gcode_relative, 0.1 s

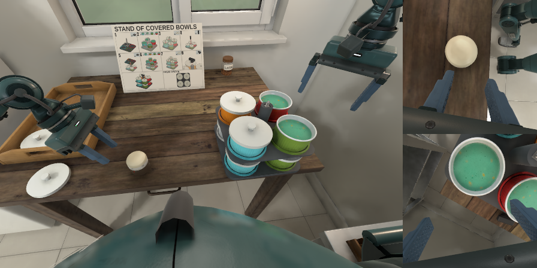R 419 -360 247, 0 0 -100, 70 71 0, 110. L 405 218 119, -6 -43 -90, -99 14 0, 45. Base. Camera 108 -9 486, 67 -7 -74, -11 -99 0

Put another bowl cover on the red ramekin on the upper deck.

T2 G91 G1 X0.1 Y23.6 Z-5.6 A0.1 B-0.1 C-0.3 S45.5
